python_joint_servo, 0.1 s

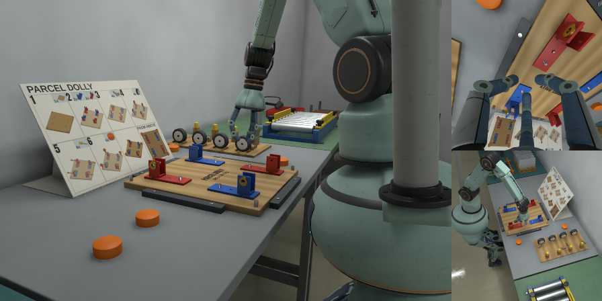R joints 41 25 116 23 38 -150, 332 -251 903, 6 15 -99, -2 99 15, 33, tips 0 -24 147, 21 12 147, -21 12 147. Torso joints 273. Base. Camera -50 700 1114, 41 -88 -24, -90 -43 2
arm.servo_j([0.711, 0.438, 2.016, 0.404, 0.671, -2.620])
arm.gripper.move(0.033)
arm.move_thumb(0.000, -0.024, 0.147)
arm.move_index(0.021, 0.012, 0.147)
arm.move_middle(-0.021, 0.012, 0.147)
torso.move(0.273)
base.move(0.000, 0.000, 0.000)

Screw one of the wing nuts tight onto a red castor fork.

arm.servo_j([0.712, 0.439, 2.014, 0.403, 0.673, -2.620])
arm.move_index(0.022, 0.012, 0.147)
base.move(0.003, -0.028, 0.000)
